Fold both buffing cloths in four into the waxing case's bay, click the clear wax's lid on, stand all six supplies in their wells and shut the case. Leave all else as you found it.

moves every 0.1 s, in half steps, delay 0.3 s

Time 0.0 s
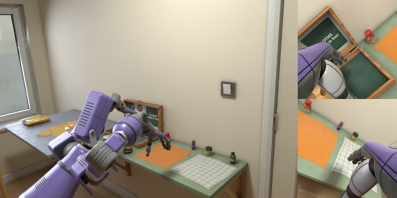C514 R501641545500600500580500560096t515488623i521606624m504606625r487607622e450606463 L461644653500600500420500440096t515512623i521394624m504394625r487393622e383632670

hold
R500498500 L500498500
R499490499e506498497 L499490499e506500500
R499482499e511492494 L499480499e510496499
R499474499e510480493 L499474499e508488497
R500468500e509470494 L499468499e504480496
R499460499e507462496 L499460499e504472493
R499454499e504458496 L500452500501500499500e506466492
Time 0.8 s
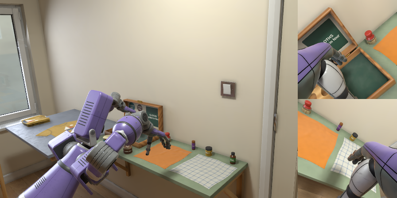C514 R501639545500600500580500560096t515488623i521606624m504606625r487607622e451604462 L460641653500600500420500440096t515512623i521394624m504394625r487393622e384630670

R500448500501500499500e503456497 L500448500e507464490
R500452500e503456497 L500452500e503464492
R500456500e503454497 L500458500e500462492
R500456500e501452499 L500456500e500462492
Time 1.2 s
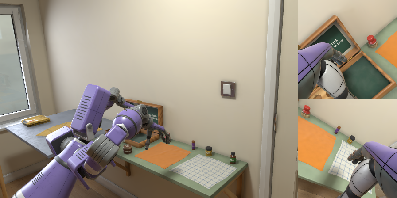C514 R501629544500600500580500560096t515488623i521606624m504606625r487607622e452595462 L460631653501600500420501440096t515512623i521394624m504394625r487393622e385623668

R500456500e501452499 L500454500e500460492
R500458500e501454499 L500458500e499462493
R500458500e500454500 L500458500e499462493
R500460500e500456500 L500462500e499464493
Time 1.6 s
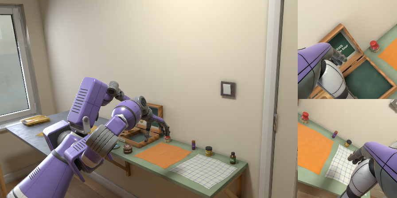C514 R501619544501600500580499560096t515488623i521606624m504606625r487607622e452585461 L460621653501600500420501440096t515512623i521394624m504394625r487393622e385615666

R500458500e500456500 L500458500e500462492
R500458500e500456500 L500460500e501464493
R500458500e500456500 L501456501e501462493
R501458501e500456500 L501458501e500462494
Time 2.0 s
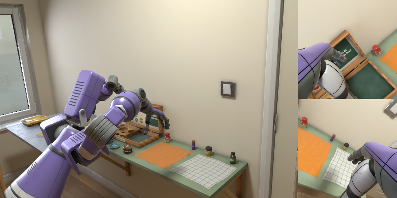C514 R501610544501600500580499560096t515488623i521606624m504606625r487607622e452575461 L460612653501600500420501440096t515512623i521394624m504394625r487393622e385607665

R501458501e501456501 L500456500e501462493
R500456500e500456500 L500456500e501462493
R500452500e500456500 L500454500e501458493
R500458500e500458500 L500458500e500462494
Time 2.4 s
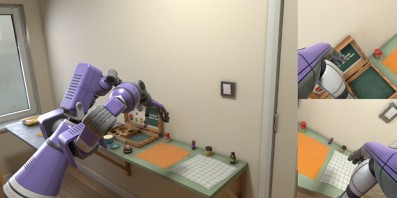C514 R501601544501600501580499560096t515488623i521606624m504606625r487607622e452566461 L460603653501600500420501440096t515512623i521394624m504394625r487393622e385599663

R500458500e500458500 L500458500e503464494
R500456500e499456501 L501456501e501460493
R500456500e499458501 L501456501e503460494
R500462500e500462500 L500462500e503466494
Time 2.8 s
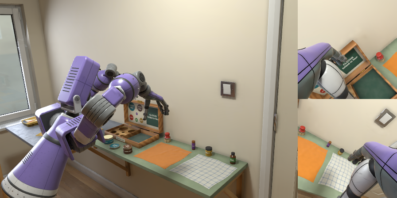C514 R501592544501600500580499560096t515488623i521606624m504606625r487607622e452556461 L460594653501600500420501440096t515512623i521394624m504394625r487393622e386591662

R500458500e500460500 L499458499e503464494
R500456500e500458500 L500456500e501462493
R500456500e499456501 L500456500e501460493
R500458500e500458500 L500458500e501462493
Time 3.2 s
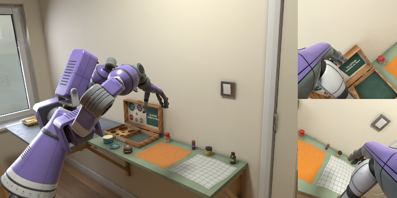C514 R501583544500600500580499560096t515488623i521606624m504606625r487607622e452548461 L460585653501600500420501440096t515512623i521394624m504394625r487393622e386582660

R500458500e500458500 L500458500e501462493
R500456500e500456500 L500456500e503462492
R501456501e500454500 L500458500e503462492
R501462501e500454500 L501462501e500464492
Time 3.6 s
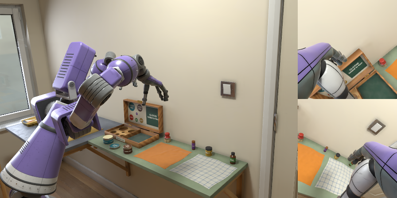C514 R501573545501600500580499560096t515488623i521606624m504606625r487607622e452538461 L460575653501600500420501440096t515512623i521394624m504394625r487393622e387574659

R501470501e501456499 L501470501e499468493
R500478500e501468499 L501478499e500478494
R500486500499500501500e503482500 L501488499e506490494
R503494500 L501496501499500501500e507502496
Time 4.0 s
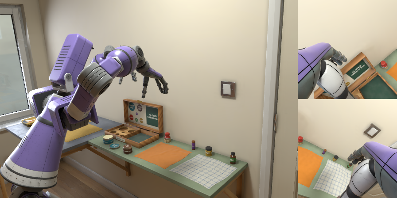C514 R501564545501600500580499560096t515488623i521606624m504606625r487607622e452529461 L460567653500600500420501440096t515512623i521394624m504394625r487393622e387567657

R503498500 L501498501
hold
hold
hold
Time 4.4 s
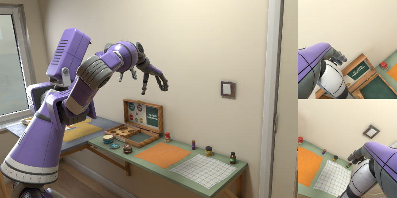C514 R501562545500600500580500560096t515488623i521606624m504606625r487607622e453526462 L461565653500600500420500440096t515512623i521394624m504394625r487393622e388566656

B501498501
B504494503
B508488506
B511482508
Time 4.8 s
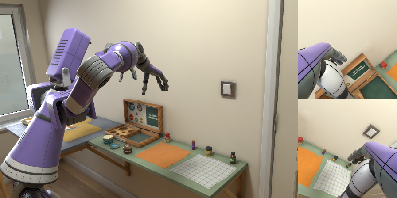C514 R501562545500600500580500560096t515488623i521606624m504606625r487607622e453526461 L461565653500600500420500440096t515512623i521394624m504394625r487393622e388566656

L504500499 B514477510
B517473512
B519470514
B521467516
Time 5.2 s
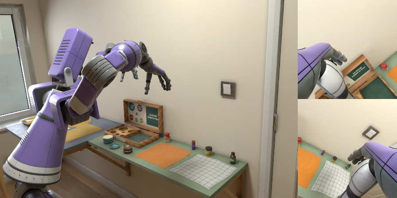C514 R507562545500600500579500562096t515488623i521606624m504606625r487607622e462526460 L465565652500600500421500438096t515512623i521394624m504394625r487393622e393566654

B523465517
B523464517
B523464517
B522465516
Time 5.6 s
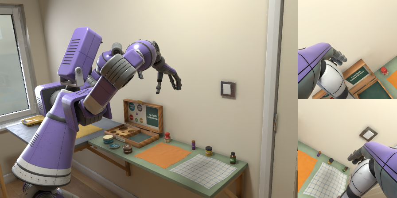C514 R522562545500600500576500565096t515488623i521606624m504606625r487607622e481526459 L474565651500600500424500435096t515512623i521394624m504394625r487393622e403566649

B521467515
B519470514
B517474513
B514478511
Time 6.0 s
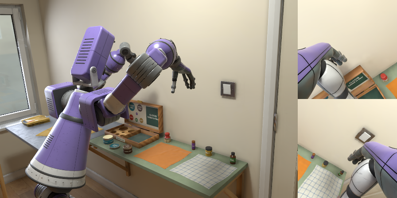C514 R539562546500600500573500569096t515488623i521606624m504606625r487607622e502526458 L486565650500600500427500431096t515512623i521394624m504394625r487393622e414566644

B511482508
R496498501 B508487506
B504493503
hold
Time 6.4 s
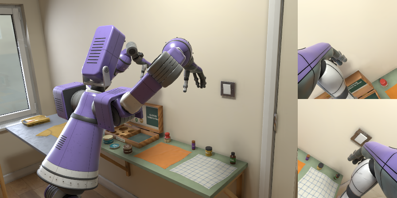C514 R551562548500600500570500571096t515488623i521606624m504606625r487607622e516526459 L494565649500600500430500429096t515512623i521394624m504394625r487393622e422566642

hold
hold
hold
hold
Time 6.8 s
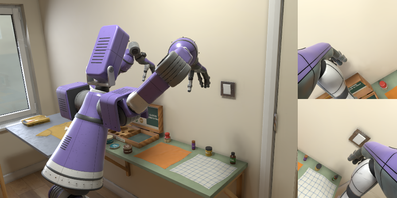C514 R553562548500600500570500572096t515488623i521606624m504606625r487607622e518526459 L496565649500600500431500428096t515512623i521394624m504394625r487393622e423566641

E497508
E488531
E476559
E469578
